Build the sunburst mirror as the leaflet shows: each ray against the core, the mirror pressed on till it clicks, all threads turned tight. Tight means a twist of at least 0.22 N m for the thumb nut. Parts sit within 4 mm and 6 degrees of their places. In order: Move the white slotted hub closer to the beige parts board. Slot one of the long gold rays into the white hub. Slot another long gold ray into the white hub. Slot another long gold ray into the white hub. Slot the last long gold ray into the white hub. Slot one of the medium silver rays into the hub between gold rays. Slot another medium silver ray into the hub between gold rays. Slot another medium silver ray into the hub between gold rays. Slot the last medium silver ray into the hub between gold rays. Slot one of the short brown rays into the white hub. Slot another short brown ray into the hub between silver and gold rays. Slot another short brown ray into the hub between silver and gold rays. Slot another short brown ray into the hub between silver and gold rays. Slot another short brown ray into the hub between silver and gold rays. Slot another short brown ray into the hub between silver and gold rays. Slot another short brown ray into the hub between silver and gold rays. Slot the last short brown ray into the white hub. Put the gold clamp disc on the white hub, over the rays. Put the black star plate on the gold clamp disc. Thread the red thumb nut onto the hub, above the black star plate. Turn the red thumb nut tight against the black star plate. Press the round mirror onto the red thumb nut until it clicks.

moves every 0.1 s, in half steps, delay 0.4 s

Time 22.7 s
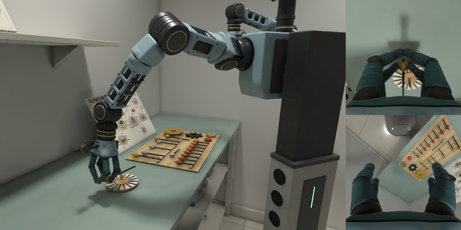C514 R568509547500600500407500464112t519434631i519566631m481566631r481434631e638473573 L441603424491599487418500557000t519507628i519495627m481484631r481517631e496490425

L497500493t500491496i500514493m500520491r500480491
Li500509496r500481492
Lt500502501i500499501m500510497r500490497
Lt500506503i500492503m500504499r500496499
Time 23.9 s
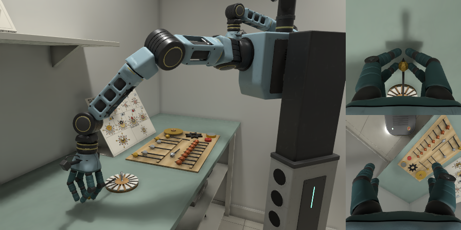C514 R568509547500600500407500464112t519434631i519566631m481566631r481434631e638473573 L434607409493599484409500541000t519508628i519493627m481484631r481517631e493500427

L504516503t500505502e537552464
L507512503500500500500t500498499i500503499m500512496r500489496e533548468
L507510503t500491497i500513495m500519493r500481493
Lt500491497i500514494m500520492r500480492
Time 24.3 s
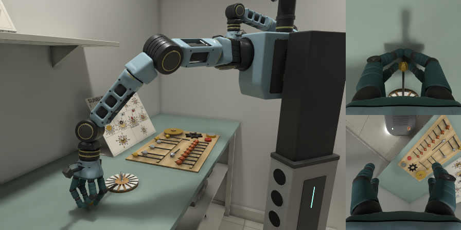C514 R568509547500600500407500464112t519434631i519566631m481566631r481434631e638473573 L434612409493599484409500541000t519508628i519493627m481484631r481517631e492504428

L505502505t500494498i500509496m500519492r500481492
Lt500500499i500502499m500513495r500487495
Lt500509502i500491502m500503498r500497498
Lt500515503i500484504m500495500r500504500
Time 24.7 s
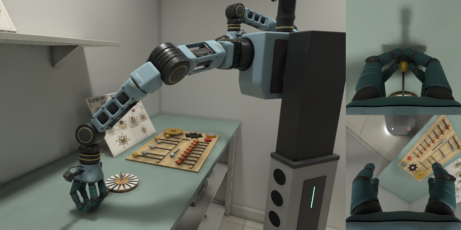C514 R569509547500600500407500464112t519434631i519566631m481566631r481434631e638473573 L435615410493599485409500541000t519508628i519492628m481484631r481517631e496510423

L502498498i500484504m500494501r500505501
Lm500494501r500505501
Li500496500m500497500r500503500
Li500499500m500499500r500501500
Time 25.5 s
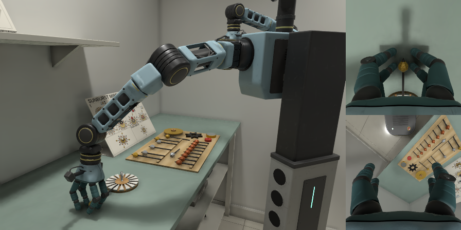C514 R568509547500600500407500464112t519434631i519566631m481566631r481434631e638473573 L435615411493599485409500541027t519522631i519479631m481478631r481522631e497511423

L505448507500504500500
L508432520500510500500
L513428551500524500500
L518434585500538500500
L526454623500556500500e512454492
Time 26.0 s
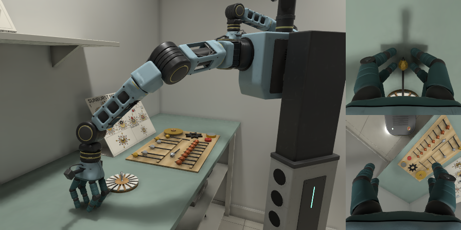C514 R568510547500600500407501464112t519434631i519566631m481566631r481434631e638473573 L435613411493599485409500541027t519522631i519478631m481478631r481522631e497509423

L530474652500568500500e502466502
L532488673502578500500e487480514
L535496680502582500500e477492522
L537498682502582500500e470502529
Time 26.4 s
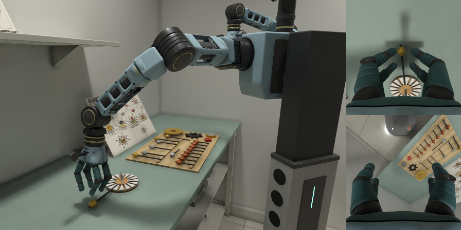C514 R568509547500600500407501464112t519434631i519566631m481566631r481434631e638473573 L437603419491599485415500552027t519522631i519478631m481478631r481522631e499500420

L539498682502582500500e462510538
L539498682500582500500e457518545
L539498682500582500500
L537498682500582500500
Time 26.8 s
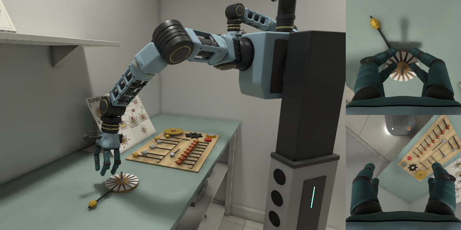C514 R568510547501600500407501464112t519434631i519566631m481566631r481434631e638473573 L442601449485598491448500585027t519522631i519478631m481478631r481522631e497495422

L535498680502582498500
L533500667502576498500
L531502648502568500500
L525506615502552500500
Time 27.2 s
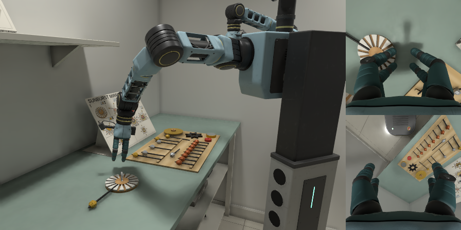C514 R568509547500600500407500464112t519434631i519566631m481566631r481434631e638473573 L446601474483598496484501599027t519522631i519478631m481478631r481522631e492497427

L519506581502538500500
L512506545
hold
hold
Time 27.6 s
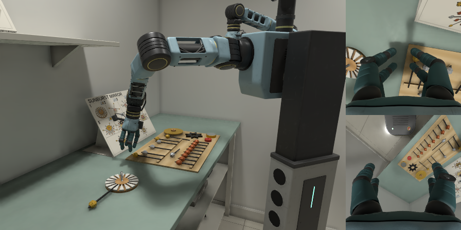C514 R568510547500600500407500464112t519434631i519566631m481566631r481434631e638473573 L451601500484599503525501597027t519522631i519478631m481478631r481522631e484501439

hold
hold
L502514498
L500532498
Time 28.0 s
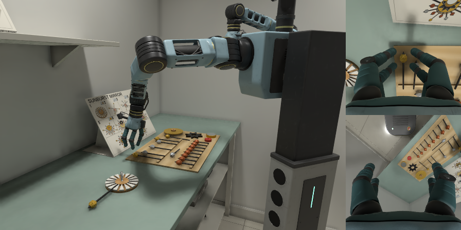C514 R568509547500600500407500464112t519434631i519566631m481566631r481434631e638473573 L453602508484599506536500593027t519522631i519478631m481478631r481522631e481504446

L500548498
L500552498
L502546498
L502532498t500495500i500505500m500505500r500495500
L502520498
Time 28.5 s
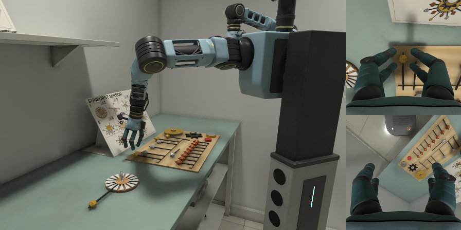C514 R568509547500600500407500464112t519434631i519566631m481566631r481434631e638473573 L453604509484599506537500593027t519522631i519478631m481478631r481522631e481504447

Lt500495500i500505500m500505500r500495500
Lt500495500i500505500m500505500r500495500
Lt500497500i500502500m500501500r500499500
Lt500498499i500504498m500506498r500494498
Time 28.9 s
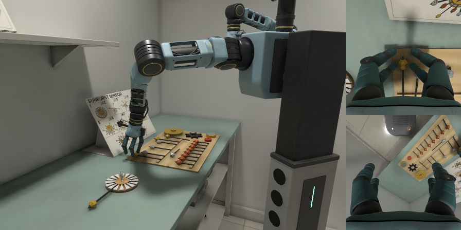C514 R568510547500600500407500464112t519434631i519566631m481566631r481434631e638473573 L452612508485599506536500593026t519521631i519479631m481479631r481521631e480506451

Lt500495497i500510496m500513495r500487495
Lt500490495i500516492m500520491r500481491
Lr500481491
Lt500495498i500508496r500481492
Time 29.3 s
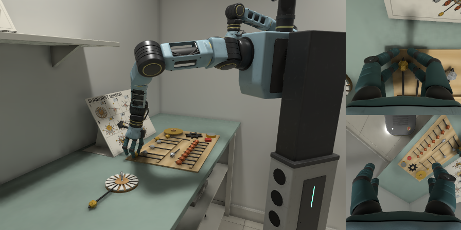C514 R568509547500600500407500464112t519434631i519566631m481566631r481434631e638473573 L452613508484599506536500593013t519514631i519485631m481482632r481518632e479507452

Lt500500501i500501500m500514494r500486495
Lt500506503i500492504m500504499r500496499
L502490498
L502476498t500502500i500497501m500508497r500492497
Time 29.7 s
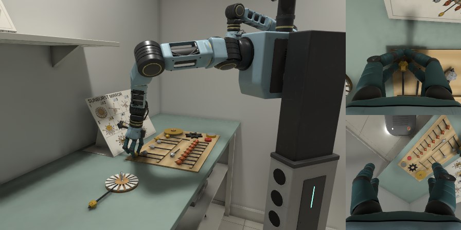C514 R568510547500600500407500464112t519434631i519566631m481566631r481434631e638473573 L452613508484599506536500593000t519508627i519495626m481484631r481516631e479507452

L499458496t500495498i500507497m500516494r500485494
L492440488t500491496i500513494m500520492r500481492
L473436470t500493497i500511495r500481492
L451442448500502500500t500496498i500506497m500519492
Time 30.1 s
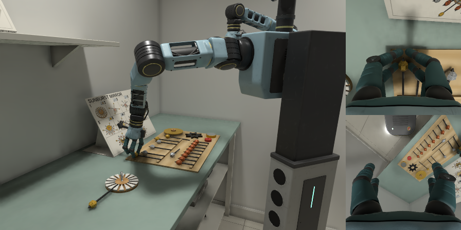C514 R568510547500600500407500464112t519434631i519566631m481566631r481434631e638473573 L452613508484599506536500593005t519512630i519491629m481483631r481517631e480507451

L422458420t500503501i500496501m500509497r500491497e517486452
L396478395500504500500t500506502i500492503m500504499r500496499e515492462
L379494377500504500500e508498477
L370508369500504500500t500501501i500498501m500508497r500492497e500504500
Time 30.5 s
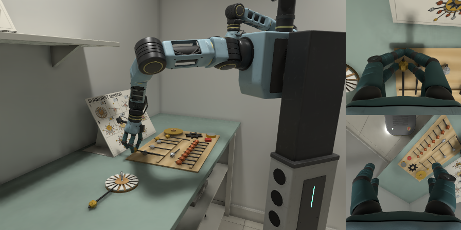C514 R568510547500600500407500464112t519434631i519566631m481566631r481434631e638473573 L451606507484599506537500593000t519508628i519496627m481484631r481516631e481504447

L374516372500504502500t500494498i500508497m500516494r500484494e494514521
L382520380500504502500t500491496i500513494m500520491r500480491
L403518402499504504500r500481492
L428514427i500506497
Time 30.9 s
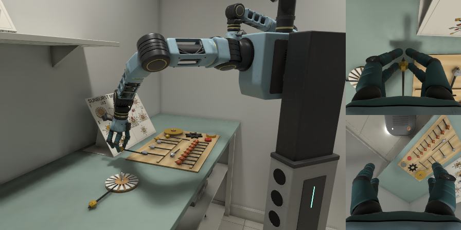C514 R568509547500600500407500464112t519434631i519566631m481566631r481434631e638474573 L436601493485599507538500592006t519513629i519490629m481483631r481517631e484502440

L455508457t500503502i500497502m500509497r500491497
L478504477t500507503i500491503m500504499r500496499
hold
Lt500501500i500498500m500508497r500492497
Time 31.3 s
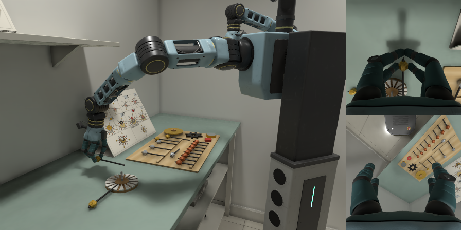C514 R568509547500600500407500464112t519434631i519566631m481566631r481434631e638473573 L417604474486599507540499592000t519508628i519496627m481484631r481516631e482505444

Lt500494497i500509496m500516493r500484493
Lt500491496i500514494m500520491r500480491
Li500511495r500481492
Lt500497499i500505498m500518493r500482493
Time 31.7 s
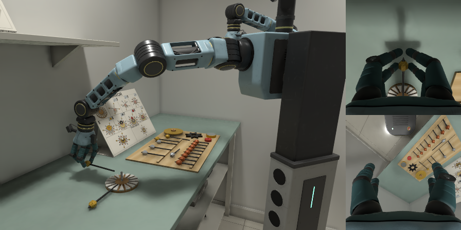C514 R568509547500600500407500464112t519434631i519566631m481566631r481434631e638473573 L411606468485599507541500591008t519513630i519490629m481483631r481517631e481507448

Lt500503501i500495502m500508497r500492497
Lt500506503i500491504m500504499r500496499
Lt500505502i500492503
Lt500498500i500502499m500512496r500488496
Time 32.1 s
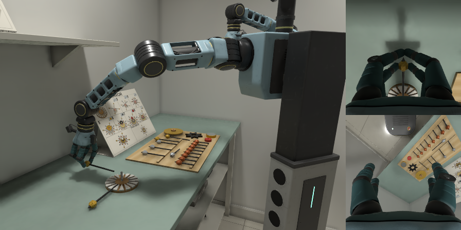C514 R568509547500600500407500464112t519434631i519566631m481566631r481434631e638473573 L411606468484599507541500591000t519508628i519496626m481484631r481516631e481507448

Lt500492496i500512494m500519492r500481492
L505504497497500493500t500492496i500513494m500520492r500480492
L507514495491500482500i500508496r500481492
L506526499492500480500t500499500i500501499m500514494r500486494
L504534501493502484500t500506503i500491504m500504499r500496499
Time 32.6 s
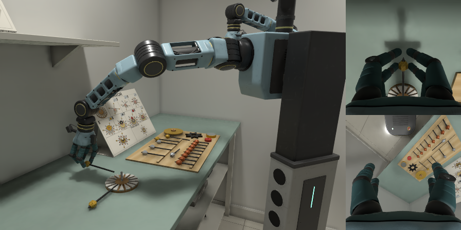C514 R568509547500600500407500464112t519434631i519566631m481566631r481434631e638473573 L411606468484599507541500591007t519513630i519489629m481483631r481517631e481507448

L502536502
L504534501i500493503
L506526499t500497498i500504498m500512495r500488495
L507520497t500491496i500513494m500519492r500481492
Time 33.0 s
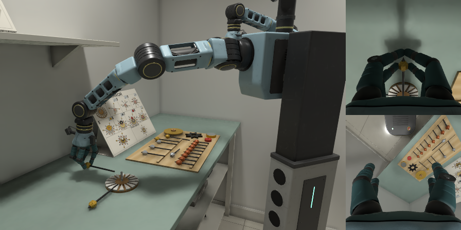C514 R568509547500600500407500464112t519434631i519566631m481566631r481434631e638473573 L412608468491600504541500591000t519508628i519496626m481484631r481516631e479509453

L509512498i500513494m500520492r500480492
L509508496m500519492r500481492
Lt500499500i500501500m500514495r500486495
Lt500505502i500493503m500505498r500495498
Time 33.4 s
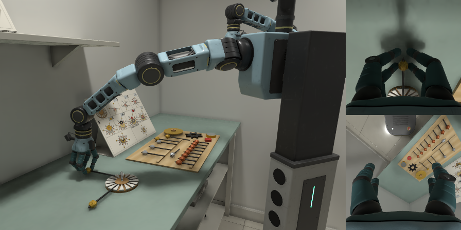C514 R568510547500600500407500464112t519434631i519566631m481566631r481434631e638473573 L412614468495600503541500591008t519513630i519489629m481483631r481517631e479515460

L507498497t500507502i500491503m500504499r500496499
Lt500508502i500489503m500500499r500500499
Lt500509502i500489502m500497500r500503500
Lt500507501i500490502m500496500r500504500
